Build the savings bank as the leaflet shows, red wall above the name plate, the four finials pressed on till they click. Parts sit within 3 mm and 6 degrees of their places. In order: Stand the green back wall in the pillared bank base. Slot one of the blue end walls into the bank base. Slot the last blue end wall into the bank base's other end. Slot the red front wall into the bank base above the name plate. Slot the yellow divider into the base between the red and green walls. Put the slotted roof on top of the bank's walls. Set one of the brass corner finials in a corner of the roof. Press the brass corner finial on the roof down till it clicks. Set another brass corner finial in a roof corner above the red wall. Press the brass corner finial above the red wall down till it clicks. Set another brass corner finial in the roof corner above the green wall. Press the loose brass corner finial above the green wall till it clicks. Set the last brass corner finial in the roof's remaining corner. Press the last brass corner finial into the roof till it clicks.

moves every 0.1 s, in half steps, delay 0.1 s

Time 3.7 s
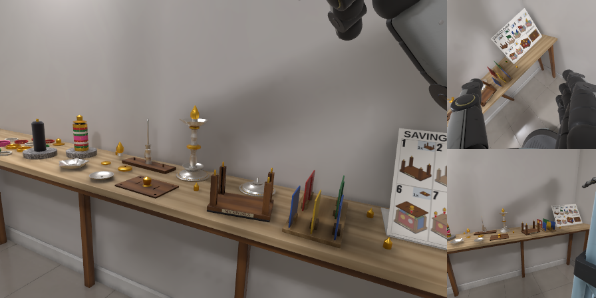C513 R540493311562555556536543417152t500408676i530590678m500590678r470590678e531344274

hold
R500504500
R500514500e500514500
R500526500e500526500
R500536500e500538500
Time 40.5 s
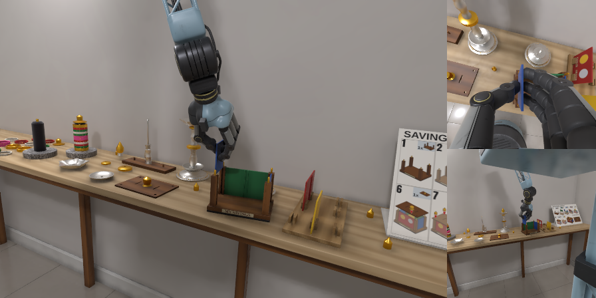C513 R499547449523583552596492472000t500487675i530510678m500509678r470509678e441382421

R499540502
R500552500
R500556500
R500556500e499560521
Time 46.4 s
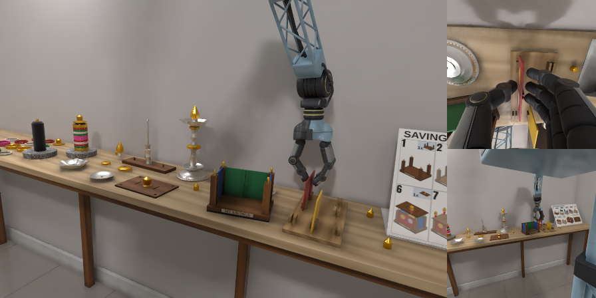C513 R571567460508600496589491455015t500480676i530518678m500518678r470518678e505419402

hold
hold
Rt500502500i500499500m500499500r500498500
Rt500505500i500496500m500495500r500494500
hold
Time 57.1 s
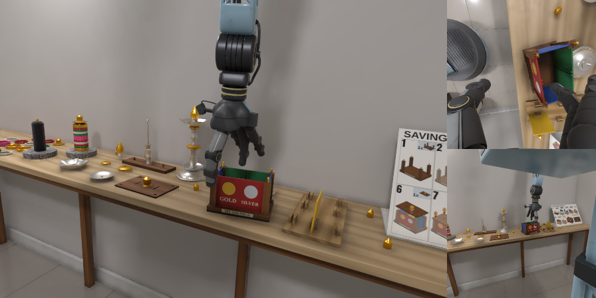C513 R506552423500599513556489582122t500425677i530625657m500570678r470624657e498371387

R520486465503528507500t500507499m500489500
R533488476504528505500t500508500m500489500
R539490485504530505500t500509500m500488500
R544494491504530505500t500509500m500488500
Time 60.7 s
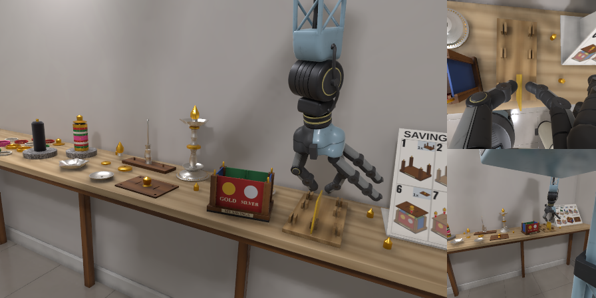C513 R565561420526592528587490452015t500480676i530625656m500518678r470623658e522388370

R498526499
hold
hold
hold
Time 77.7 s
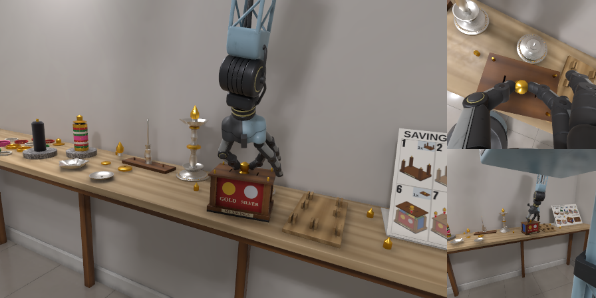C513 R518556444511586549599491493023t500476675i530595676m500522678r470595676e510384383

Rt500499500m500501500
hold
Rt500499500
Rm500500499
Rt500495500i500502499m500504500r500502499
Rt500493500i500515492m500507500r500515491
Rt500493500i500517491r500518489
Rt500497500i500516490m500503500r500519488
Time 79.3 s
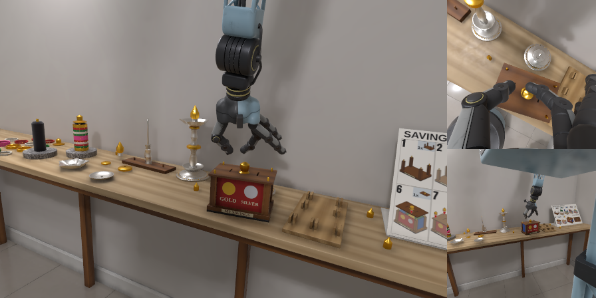C513 R510545451506588547599491505020t500476675i530623658m500519676r470623658e505374382

R420510572489466498500
R422522568489466498500m500507502
R426534566489466498500t500498501m500503501
R436554558491470496500
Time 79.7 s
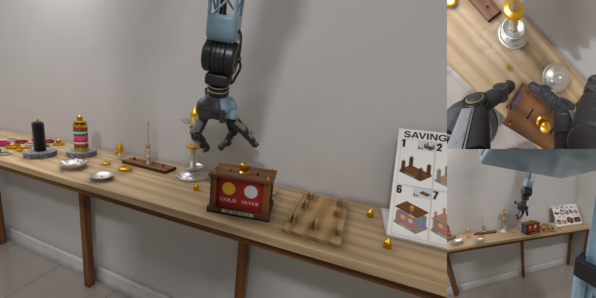C513 R492549466496592540594491532026t500474675i530625657m500524678r470624657e497377392

R445572548493474496500
R462582533495476497500
R478582519495480497500
R493570507497486498500
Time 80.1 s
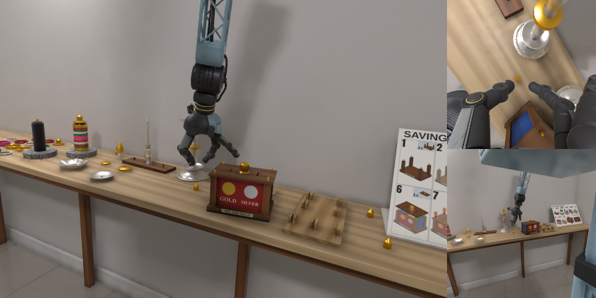C513 R482565475491594533586491550028t500474676i530625657m500525678r470624657e493392404

R495554504498492499500
R499534502
R498520499
R501508498
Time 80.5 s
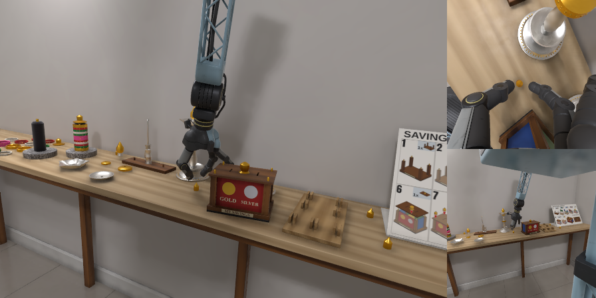C513 R481576476490595531583491555028t500474676i530625657m500525678r470624657e494404408

hold
hold
R500500500
hold
hold
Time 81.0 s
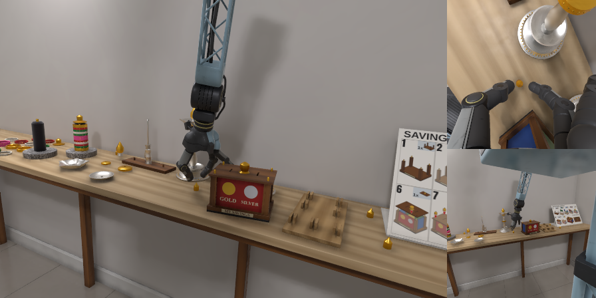C513 R481576476490595531583491555028t500474676i530625657m500525678r470624657e494404408

R501510498t500502500m500498500
R501520498t500503499i500499501m500496499r500499501
R500528500t500509497i500497503m500486495r500495505
R502530501t500502499i500499500m500497499r500500501
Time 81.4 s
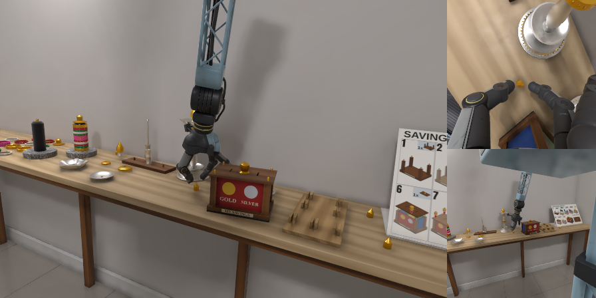C513 R481579476490595531583491555024t500475676i530625657m500522678r470624657e494408409

R501528498t500499501i500500499m500502501r500501499
R500518500i500502498
R498514499r500502498
R498510499r500504497
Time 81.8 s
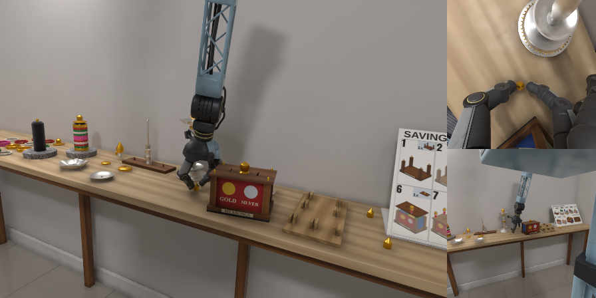C513 R481584476490595531583491555021t500477675i530624657m500521677r470622659e494412409

R500506500
Rr500502498
Rt500498501
hold
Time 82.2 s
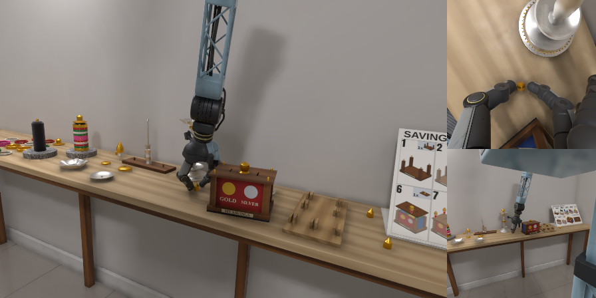C513 R481584476489595531583492555022t500477675i530625657m500522678r470625657e494412409

Rt500500501m500499501
R500504500t500504500m500496500
R501500498
R502500501m500494500
Rt500504500m500495500
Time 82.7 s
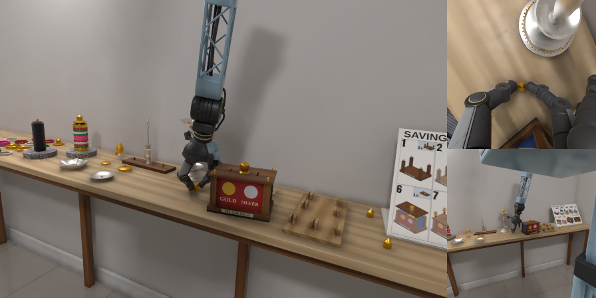C513 R481584476490595531583492555016t500479675i530625657m500519678r470625657e494412409

Rt500499500m500499499
R500498500t500503499i500498502m500495498r500498502
R500484500t500505498i500493506m500491496r500493506
R501466498t500507497m500489496
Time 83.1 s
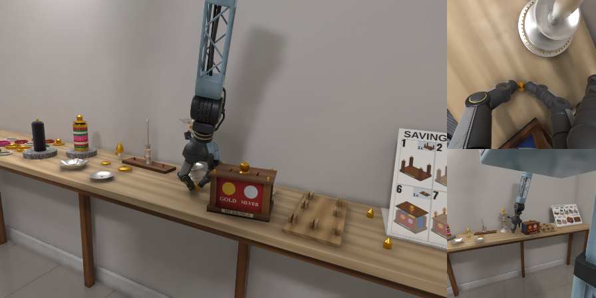C513 R481584476490595531583491555014t500480676i530624657m500517678r470624658e494412410

R502440497500506500500t500506498i500492506m500492497r500492506
R507418497500514500500t500504499i500492506m500495499r500492506
R512404493500520500500i500492506m500496499r500492506
R519402489498522499500t500504499i500492505m500495498r500492505
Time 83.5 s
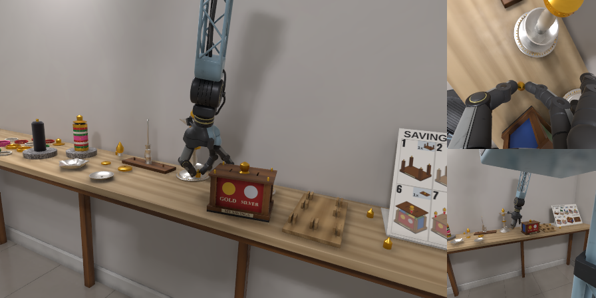C513 R482570475492594532587491549013t500480675i530615665m500517678r470614665e492400408

R534406481498522499500t500505498i500492505m500493497r500492505
R547414476499524502500i500492505m500491496r500493504
R562428467499528502500t500506498i500492505m500490496r500492505
R576444461500530500500t500507498i500492505m500489496r500492504
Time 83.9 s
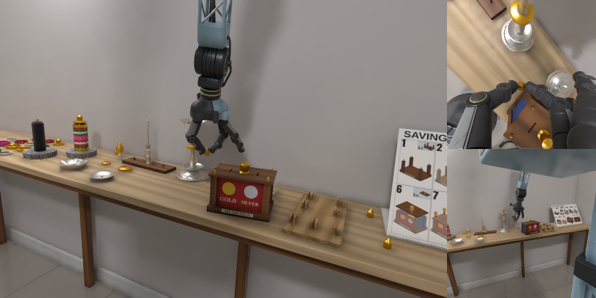C513 R491550471498594533594491532013t500481675i530605671m500517678r470605671e488381401

R582464458500530500500i500494503
R587478454500532500500r500496502
R591492452500534500500t500506498i500498501m500491497r500496502
R591498452498534499500i500497501m500490497
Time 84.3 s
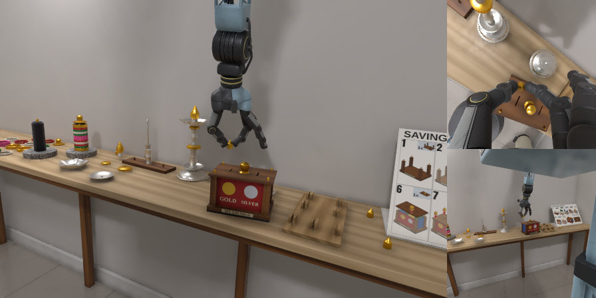C513 R509543461506594532599491508012t500481675i530598675m500517678r470598675e492372393

R588506453498532499500t500507497m500490496r500497501
R590508454500532500500m500489496
R581514457500530500500t500506498i500499500m500491497
R569518464498526499500t500506498m500489496
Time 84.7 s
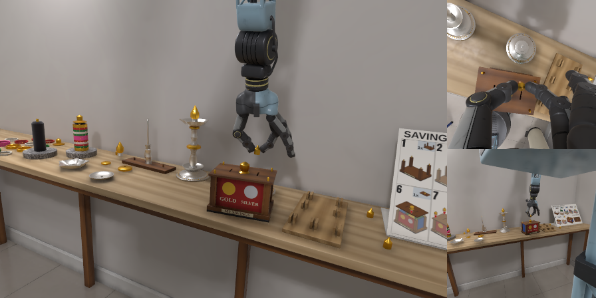C513 R529544451513595530598492484012t500481675i530595676m500517678r470595676e497373388

R544526476498518499500t500507498
R524530489501510498500
R510526492501506498500t500506498m500491496
R502518497t500503499i500501500m500494498r500501499
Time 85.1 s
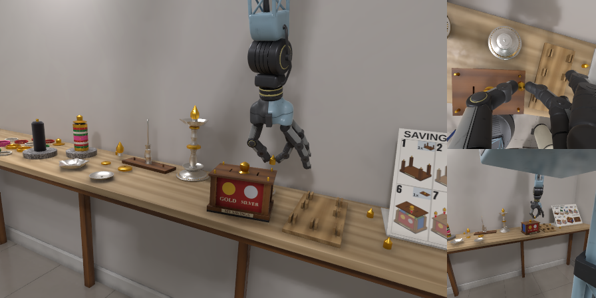C513 R538550446517595528596492472012t500481675i530595676m500517678r470595676e501378389

Ri500506498m500495498r500506497
Ri500508496r500509496
Rt500503499i500508496r500509496
Ri500506496r500507497
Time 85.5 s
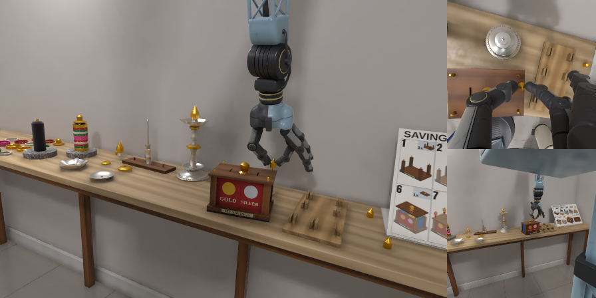C513 R538551446517595528595491472013t500481675i530601674m500517678r470601673e501379389

hold
Ri500503498r500503498
R500500500
hold
R499500502
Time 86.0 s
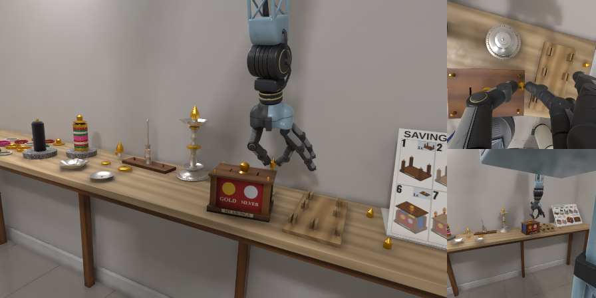C513 R538551446517595528595491472013t500481675i530606670m500517678r470607670e501379390

R501500510498500499500
R501502520497500501500
R502504523
R504506519498500499500
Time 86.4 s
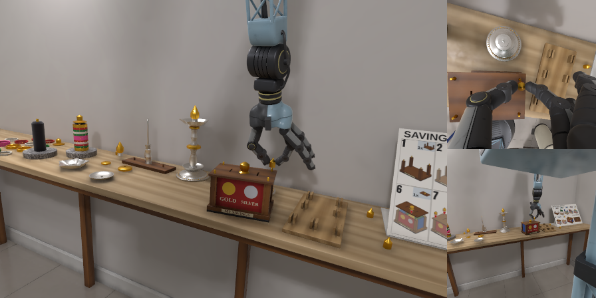C513 R538552449517595527596491472013t500481675i530606670m500517678r470607670e500380391

R502510511
R498514506
R500514500
R501510498
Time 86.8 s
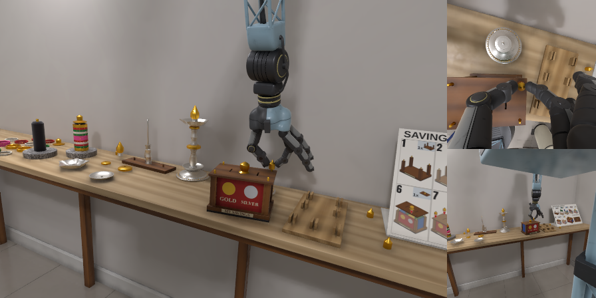C513 R538554451517595526595490472013t500481675i530606670m500517678r470607670e499383394

hold
R500502500
R500500500
hold
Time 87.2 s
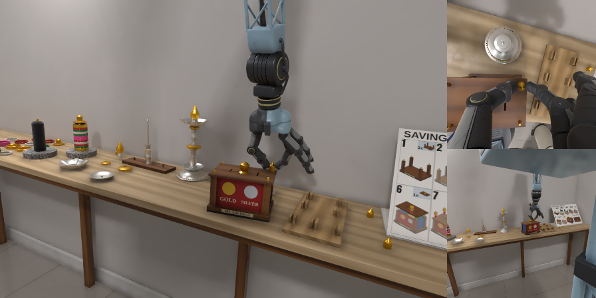C513 R538556451517595526595490472013t500481675i530606670m500517678r470607670e499384394

Rt500502499i500501500m500496499
Rt500501500m500499500
R500498500t500499500i500499500m500501500
R500496500i500499500
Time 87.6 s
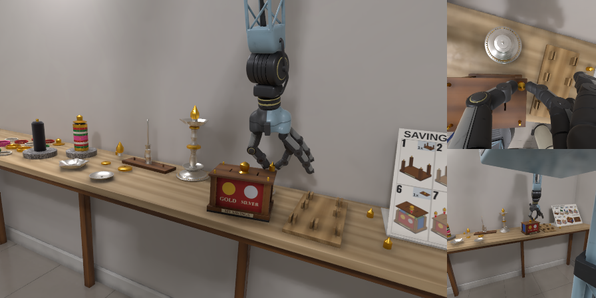C513 R538555451517595526595490472014t500480676i530607670m500518678r470607670e499384394

R500494500t500499500m500501500
R500486500t500499500
R500476500502500501500t500497500m500503500
R501476498t500497500i500508495r500507495
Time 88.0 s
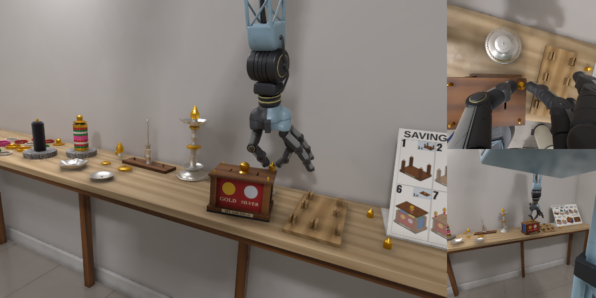C513 R538553451517595526595490472016t500479676i530606670m500519678r470607670e499383394

R502484497502500501500t500497500i500511493r500512492
R500492500i500514490r500513491
Ri500511492r500511492
Ri500508494r500507494
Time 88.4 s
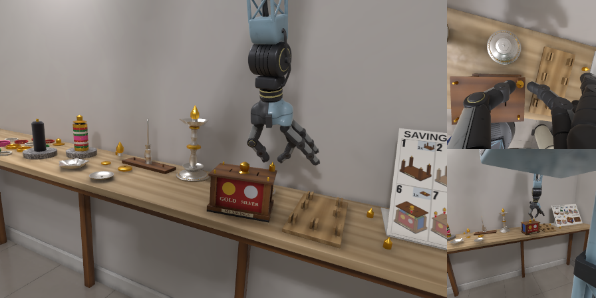C513 R539550451517595527596491472022t500476676i530618662m500522678r470619662e500380391

Ri500505496
hold
Rr500504497
Ri500502498
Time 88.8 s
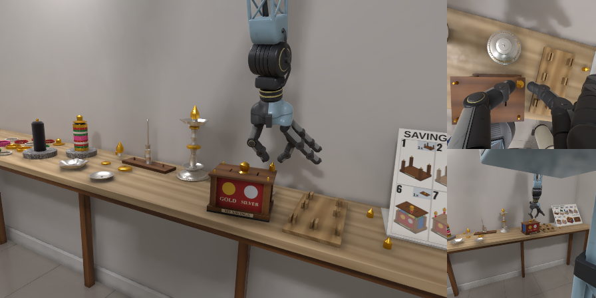C513 R539550451517595527596491472022t500476676i530622659m500522678r470621660e500380391

Rr500504497
Rt500502500i500502498m500498500r500501499
Rt500505500m500495500
hold
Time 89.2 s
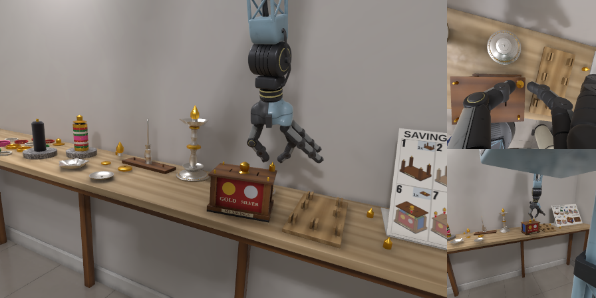C513 R539550451517595527596491472019t500477676i530622660m500520678r470624658e500380391

Rt500505500i500503497m500495500
Rt500505500m500495500
Rt500505500m500495500
Rt500505500m500495500
